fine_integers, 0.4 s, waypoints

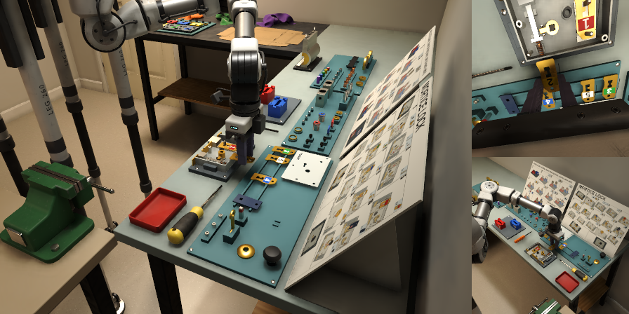R 679 -67 48, 1 0 -100, 2 100 0, 27. Camera 967 -724 529, -36 75 -56, 91 42 -2
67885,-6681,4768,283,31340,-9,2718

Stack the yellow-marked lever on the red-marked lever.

61550,-212,5258,291,31396,14,26
